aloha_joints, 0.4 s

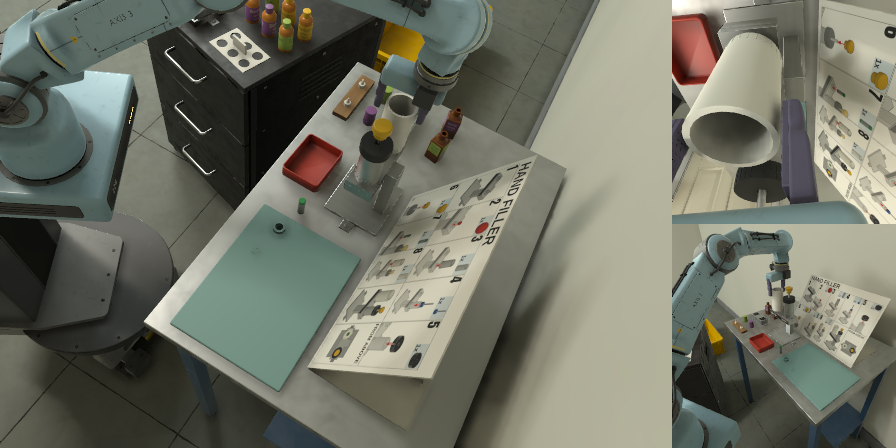R joints -10 53 -31 48 -7 101 70, 725 -19 1034, 0 0 -100, 91 -41 0, 67. Torso joints 500. Base. Camera 480 -621 1689, 13 50 -86, 99 -2 14
[-0.167, 0.931, -0.535, 0.837, -0.115, 1.756, 1.224, 0.93, 0.500, 0.000, 0.000, 0.000]

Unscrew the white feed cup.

[-0.252, 0.912, -0.758, 0.980, 0.055, 1.730, 1.974, 0.94, 0.500, 0.000, 0.000, 0.000]
